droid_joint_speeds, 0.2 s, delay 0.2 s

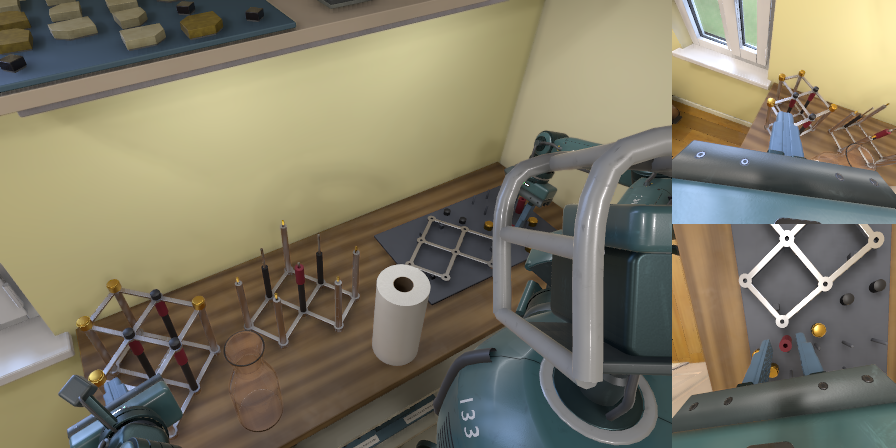R joints 83 106 -108 68 -61 74 -113, 204 -673 85, 12 28 -95, 91 -41 0, 34. L joints 87 67 -81 124 50 -50 -129, 538 205 317, 82 -30 -49, -34 -94 1, 0. Torso joints 325. Base. Camera 123 308 906, 38 -62 -69, -85 -52 -1

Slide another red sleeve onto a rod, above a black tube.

[0.21, 0.03, -0.09, 0.01, -0.12, 0.06, 0.04, 0.69, 0.00, 0.00, 0.00, 0.00, 0.00, 0.01, 0.00, 1.00, 0.000, 0.000, 0.000, 0.00]
